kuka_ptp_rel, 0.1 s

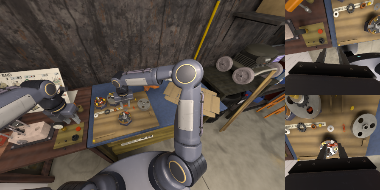R joints -12 41 25 90 -35 69 51, 458 -16 126, 0 0 -100, 2 -100 0, 34. L joints -15 3 -10 107 -20 72 -4, 373 255 204, 0 0 -100, -26 -97 0, 40. Torso joints 503. Base. Camera 49 -20 666, 65 -18 -74, -27 -96 0

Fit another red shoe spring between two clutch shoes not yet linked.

R: PTP_REL {A1 0.14, A2 -1.01, A3 1.16, A4 1.59, A5 -0.02, A6 0.08, A7 -3.02}
R: GRIP(28.3)
